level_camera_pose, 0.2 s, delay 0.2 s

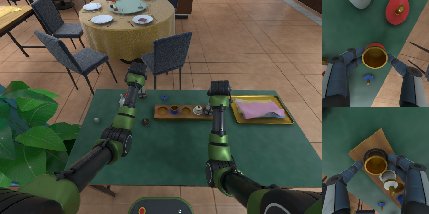R 287 669 507, 0 100 0, -48 0 -88, 57, tips 0 -37 145, 12 36 146, -12 36 147. L -121 664 634, 0 100 0, -16 0 99, 46, tips 0 32 145, 12 -32 147, -12 -31 147. Base. Head 0 52. Camera 727, 0 79 61, 100 0 0
R572667377500600500452500412057t500500500i500500500m500500500 L470666409500600500484500599046t500500500i500500500m500500500 B500500500 E500500

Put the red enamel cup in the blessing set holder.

Rm500501500 L482660397500600500491500600031t500489498i500510498m500509498
